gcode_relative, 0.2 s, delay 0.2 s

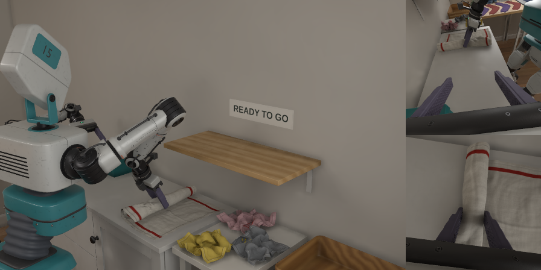R 446 -201 63, 46 -11 -88, -24 -97 0, 48. L 496 205 220, -18 -80 -57, -97 22 -1, 100. Base. Camera -827 -1206 839, 81 51 -29, 53 -85 -1

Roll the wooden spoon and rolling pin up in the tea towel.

T1 G91 G1 X2.2 Y10.2 Z0.8 A0.0 B0.0 C0.0 S45.1
